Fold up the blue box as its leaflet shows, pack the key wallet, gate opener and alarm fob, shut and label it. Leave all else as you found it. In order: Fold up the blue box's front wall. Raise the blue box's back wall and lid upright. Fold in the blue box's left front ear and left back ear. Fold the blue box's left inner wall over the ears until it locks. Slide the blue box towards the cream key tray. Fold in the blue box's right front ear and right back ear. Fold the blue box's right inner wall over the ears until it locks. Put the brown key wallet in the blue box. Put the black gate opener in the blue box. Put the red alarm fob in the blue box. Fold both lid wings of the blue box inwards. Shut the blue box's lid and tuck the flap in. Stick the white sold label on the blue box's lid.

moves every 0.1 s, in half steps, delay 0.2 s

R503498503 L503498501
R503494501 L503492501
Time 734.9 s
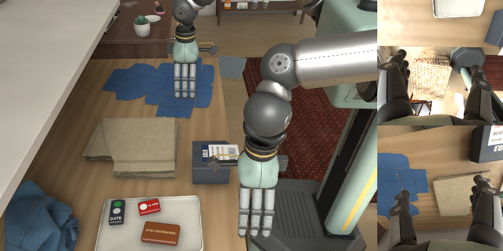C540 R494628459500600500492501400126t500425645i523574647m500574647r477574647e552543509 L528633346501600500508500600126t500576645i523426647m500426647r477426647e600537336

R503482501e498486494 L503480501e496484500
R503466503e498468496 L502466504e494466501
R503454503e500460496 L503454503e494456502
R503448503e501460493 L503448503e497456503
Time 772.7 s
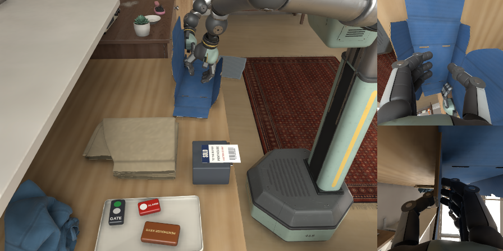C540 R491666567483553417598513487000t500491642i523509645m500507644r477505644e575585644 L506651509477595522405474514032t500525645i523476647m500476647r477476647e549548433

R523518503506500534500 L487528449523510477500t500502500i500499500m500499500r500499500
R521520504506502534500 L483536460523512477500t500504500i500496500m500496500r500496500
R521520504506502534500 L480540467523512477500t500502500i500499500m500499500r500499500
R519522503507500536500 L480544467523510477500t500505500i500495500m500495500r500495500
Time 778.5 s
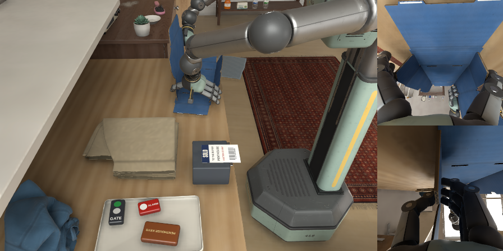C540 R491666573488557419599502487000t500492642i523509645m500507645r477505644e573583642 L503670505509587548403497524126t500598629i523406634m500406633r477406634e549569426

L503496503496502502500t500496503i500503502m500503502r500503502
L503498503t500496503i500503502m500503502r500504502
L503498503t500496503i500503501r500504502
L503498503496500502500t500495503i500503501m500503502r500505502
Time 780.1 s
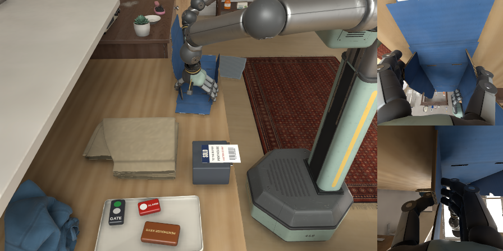C540 R491666573488557419599502487000t500492642i523509645m500507645r477506644e573583642 L504668507509592537404498529126t500581640i523421642m500421642r477421642e547564433

L503502507498502501500t500481508i500514507m500514507r500517508
Lt500482507i500513506m500513506r500517507
Lt500482506i500511504m500511504r500515505
Lt500484504i500508502m500508502r500511503
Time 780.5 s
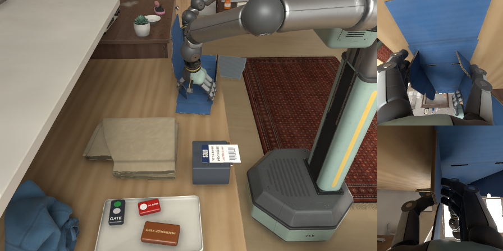C540 R491666573488557419599502487000t500492642i523509645m500507645r477506644e573583642 L504668508509593535405498530121t500570646i523432648m500432648r477432648e546562435

Lt500479503i500508501m500509501r500508501
Lt500481501i500507500r500507500
Lt500483500i500506500m500506500r500507500
Lt500486498i500506499m500506499r500509499
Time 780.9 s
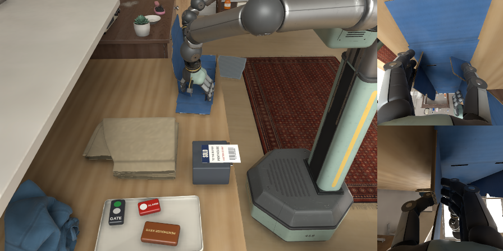C540 R491666573488557419599502487000t500492642i523509645m500507645r477506644e573583642 L504668508509593535405498530089t500550651i523444651m500444651r477441650e546563435

Lt500489497i500506499m500507499r500510499
Lt500490496i500507498m500507498r500511499
R507514506 Lt500490495i500508498m500508498r500512499
Lt500495496i500507498m500506498r500511498
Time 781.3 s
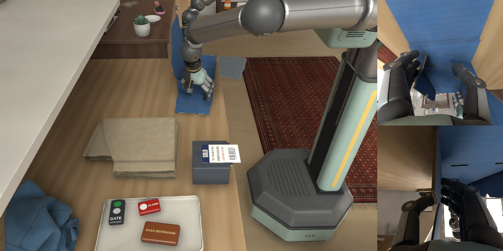C540 R491666573488557419599502487000t500492642i523509645m500507645r477506644e573583642 L504668508509593535405498530067t500537649i523452649m500452650r477447649e546563435

Lt500493496i500516497m500516497r500521497
Lt500495497i500513498
Lt500498498m500509498r500514498
L505500511494502501500t500505500i500498500m500498500r500503500
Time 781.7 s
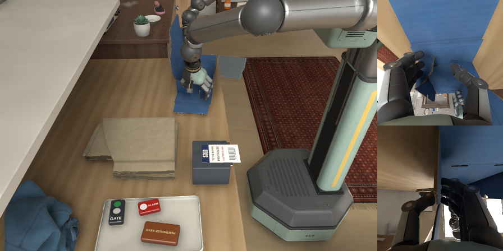C540 R491666573488557419599502487000t500492642i523509645m500507645r477505644e573583642 L504668508509593535405498530046t500529644i523466646m500466647r477461647e546563435

L506498519489502500500t500504501i500499500m500499500r500504500
L505498526487502501500t500508501i500496500m500496500r500499500
L505500528486504502500t500505501i500499500m500499500r500502500
L508500534486502502500t500508501i500496501m500496501r500499500
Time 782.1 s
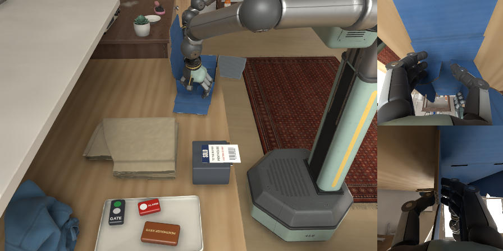C540 R491666573488557419599502487000t500492642i523509645m500507645r477505644e573583642 L504668510509595529405499532048t500532644i523466646m500466646r477464647e545561441

L508500540486500502500t500506500i500499500m500499500r500501500
L507500547486498502500t500509500i500496500m500496500r500498500
L509500553486496504500t500506500i500499500m500499500r500499500
L508500544488498503500t500508500i500496500m500496500r500496500
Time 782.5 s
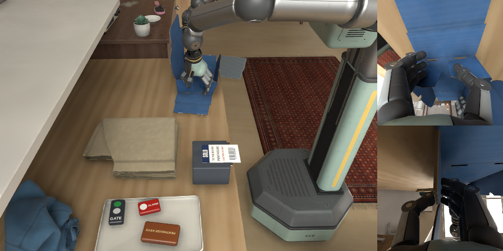C540 R491666573488557419599502487000t500492642i523509645m500507645r477505644e573583642 L505667518508598519406501533057t500539645i523464647m500464647r477463647e543559453

L505502533492500501500i500498500m500498500
L502502521t500508500i500495500m500495500r500493500
L501502513t500505500i500497500m500497500
L499502509t500507499i500494500m500494500r500491499
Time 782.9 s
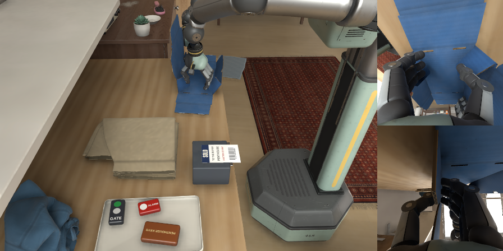C540 R491666573488557419599502487000t500492642i523509645m500507645r477505644e573583642 L505667524507599513405502532067t500545645i523461647m500460647r477460647e543559463

L499502509t500509499i500492500m500492500r500489499
Rm500493498r500495498 L501502508t500513499i500490500m500490500r500486499
L502502504t500506500i500498500m500498500r500493500
L503500497t500506500i500497500m500497500r500493500
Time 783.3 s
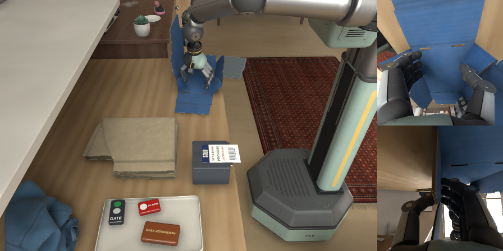C540 R491666573488557419599502487000t500492642i523509645m500507645r477505644e573583642 L505667526507599514405502532083t500553644i523452647m500452647r477449646e543560464

L504500490501500502500
L505500487t500506499i500494500m500494500r500493500
L507502486502500499500t500503499i500498500m500498500r500497500
L505502481504500498500t500504499i500496500m500496500r500496500
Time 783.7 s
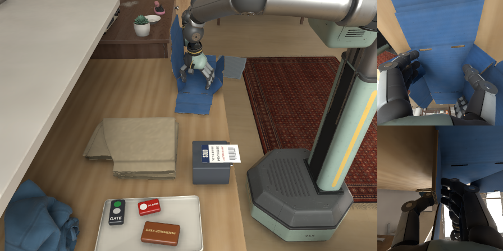C540 R491666573488557419599502487000t500492642i523509645m500507645r477505644e573583642 L505667524506599514405501532091t500558645i523449647m500449647r477443646e543559461

L502502469504500498500t500502500i500498500m500498500r500498500
L501498445506498498500t500501500r500499500
L500496424507492497500t500501500i500498500m500498500
L506488413508486494500t500498501r500502500
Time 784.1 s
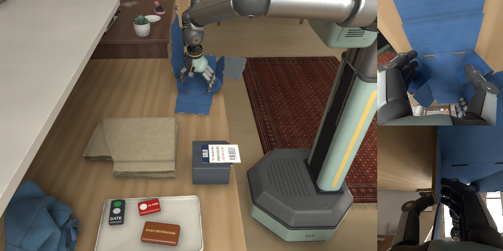C540 R491666573488557419599502487000t500492642i523509645m500507645r477505644e573583642 L505667516507598517405501532097t500560644i523446647m500446647r477441646e543559452

L514480416507480491500t500499501i500497500m500497500e519496416
R507514506502500499500 L514480416509482490500i500497500m500497500r500501500
R507514506499500498500 L515486418515488489500
R507512506497500499500 L513494414524494490500t500503500i500495499m500495499r500496500
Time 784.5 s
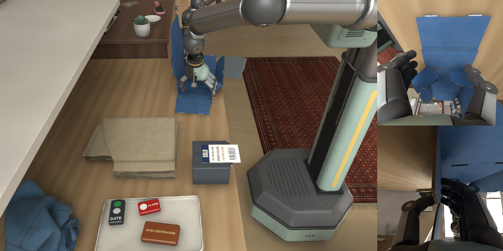C540 R491666573488557419599502487000t500492642i523509645m500507645r477505644e573582642 L506663500509597524402504521098t500560645i523444647m500444647r477442646e546557436

R507512506497502499500 L510500415533500490500t500501500i500498499m500498499r500499500
R507512506497502499500 L510502415535502490500t500504500i500496500m500496500r500496500
R507512506497500499500 L510500422531502491500t500506500i500494500m500494500r500495500
L507502451520500496500
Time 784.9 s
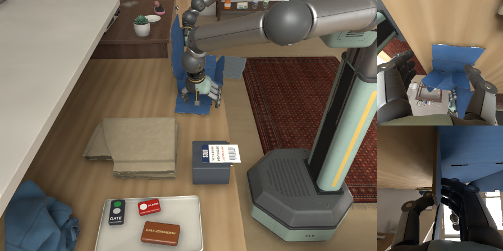C540 R491666573488555417599502487000t500492642i523509645m500507645r477506644e573584643 L509662478516587546402508519103t500561645i523440646m500440646r477440646e558561410

L504502485i500497500m500497500
L503500503
L504500505499500498500r500499500
hold
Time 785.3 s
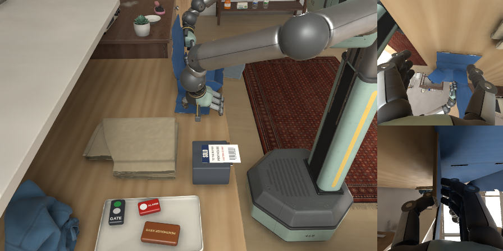C540 R491666573488554417599503487000t500492642i523509645m500507645r477506645e573584642 L509662472517583554402508520114t500566645i523435647m500435646r477436647e562563405

R504510505501502497500t500518491i500486493r500494497 L503502503
hold
hold
hold
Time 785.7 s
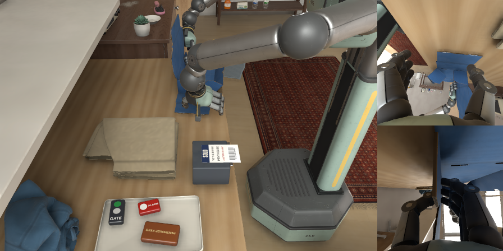C540 R491666573488554417599502487000t500492642i523509645m500507645r477506645e573584642 L509662472518582554402508520114t500567645i523435647m500435646r477435647e562563405

hold
L502502506
hold
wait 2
R507506510493500499500
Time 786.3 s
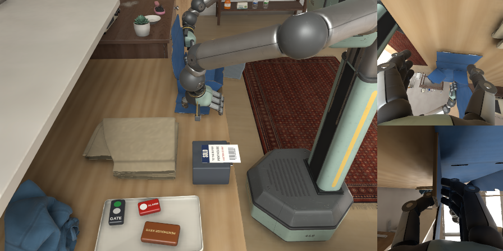C540 R491666573488554417599502487000t500492642i523509645m500507645r477506645e573584642 L509662472518582554402508520114t500567645i523435647m500435646r477435647e561563405

R508500514485500500500 L505506502502500499500
R507494517481500502500t500518490i500485493m500491496r500492496 L509526507508500499500
R506492515482500503500 L514548512513498499500
R505490513480500504500 L515552520514494498500
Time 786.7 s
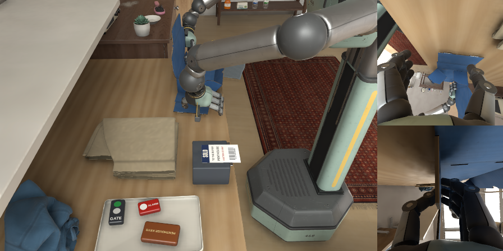C540 R491665574488548413599501487000t500492642i523508644m500508645r477506645e574586643 L509663472518582555402508520114t500567645i523435647m500435646r477435647e561564405

R505490511482500503500 L513540531512492497500t500501500i500499500m500499500r500499500
R504494509487500501500 L511522545509490496500
Ri500487495r500491496 L510506554504490498500
L509492546498494512500
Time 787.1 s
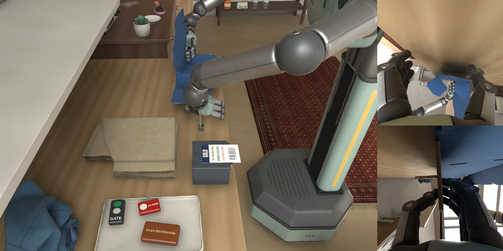C540 R492662577487535407599501487000t500492642i523508644m500507645r477507645e576591643 L512672479517575564402509516116t500568645i523434647m500434646r477434646e562574405

L509482531494496522500i500499500m500499500e508490492
L509474520491498530500
L509472522486498534500t500501500i500499500m500499500r500499500
L511474526485498532500
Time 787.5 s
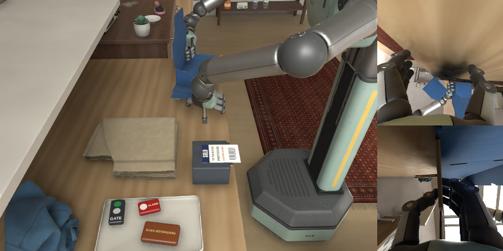C540 R492663577487535407599501487000t500492642i523508645m500507645r477506645e576591643 L513669486504579562401495512117t500568645i523433646m500433646r477434646e564572402

R503504501 L514476529485498530500i500499500m500499500r500499500
R501508497506502499500 L523478529483496531500t500501500i500499500m500499500r500499500
R501510493515502500500 L535480531483494531500
R503510492517500499500 L535482537485492530500t500502500i500499500m500499500r500499500
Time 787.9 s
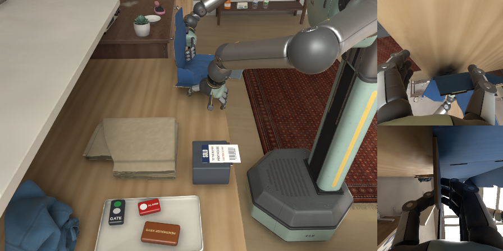C540 R492663577487536407599501487000t500492642i523508645m500507645r477506645e576591643 L514664491485583553404476512119t500569645i523433646m500433646r477433646e566569399

R501512493517500499500 L529486547484492529500
R499514494519500498500 L522488556481492528500
R500514496518500497500 L518490562481490526500e445496571
R500514496516500497500 L516492563483488520500t500501500e437490588
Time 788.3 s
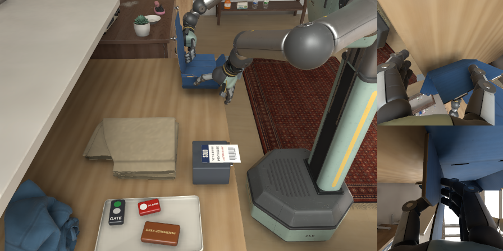C540 R492665575488549414599501487000t500492642i523508645m500507645r477506644e574586643 L520660500461583540412454511122t500571645i523431646m500431646r477432646e561567406

R504514494517502499500 L515492561484488518500t500500501
R505514496513502499500 L510494544
hold
hold
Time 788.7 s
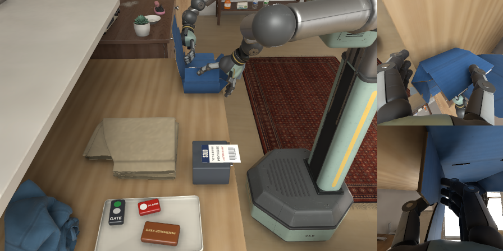C540 R491666574488557419599502487000t500491643i523509645m500507645r477505644e573583643 L523658511448581529418444510123t500571645i523431646m500431646r477432646e550565424

hold
R506514499t500520489r500494498 Lt500499500
hold
R508514499502498499500 L508502514497496499500
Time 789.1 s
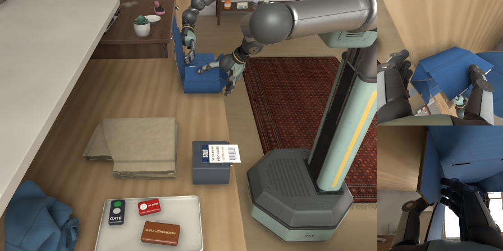C540 R491666574488558419599502486000t500491643i523509645m500507645r477505644e573583642 L522658511448581528418444510122t500571645i523431646m500431646r477432646e549565427

R510514498502496499500 L519502529496490500500
R513514499502496499500 L524502542496486500500
R514514498501496497500 L525500544496486500500
R514514498 L512498538494488501500t500498499i500501500m500501500r500501500
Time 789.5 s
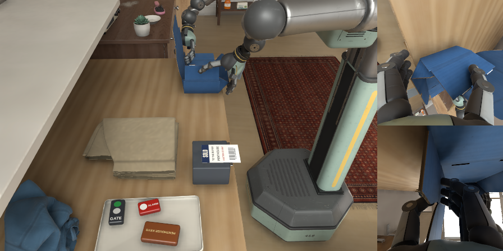C540 R491666574489558419599502488000t500491643i523508645m500507645r477505644e572582642 L525658516447581524417444506122t500571645i523431646m500431646r477431646e545565438

L489498526495490498500
L473498518495494498500t500499500
R508514499 L464496513495498498500t500499500i500501500m500501500r500502500
L470498511497498497500
